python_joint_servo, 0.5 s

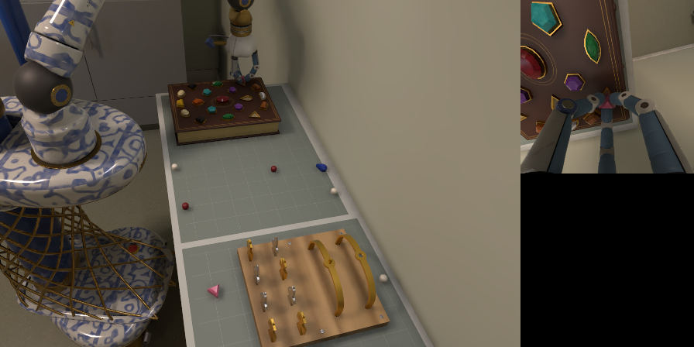R joints -65 41 -33 87 27 56 -42, 447 373 79, 4 6 -100, 39 92 7, 11, tips 0 -13 147, 11 6 147, -13 7 147. Torso joints 521. Base. Camera 545 -653 711, -1 70 -72, 99 8 7
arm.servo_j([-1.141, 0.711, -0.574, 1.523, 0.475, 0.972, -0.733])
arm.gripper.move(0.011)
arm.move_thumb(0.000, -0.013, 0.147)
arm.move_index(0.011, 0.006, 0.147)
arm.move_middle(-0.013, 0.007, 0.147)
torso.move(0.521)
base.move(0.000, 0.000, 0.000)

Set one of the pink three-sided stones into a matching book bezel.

arm.servo_j([-1.136, 0.723, -0.568, 1.526, 0.482, 0.956, -0.731])
arm.gripper.move(0.000)
arm.move_thumb(0.000, -0.008, 0.144)
arm.move_index(0.004, 0.003, 0.143)
arm.move_middle(-0.006, 0.004, 0.144)
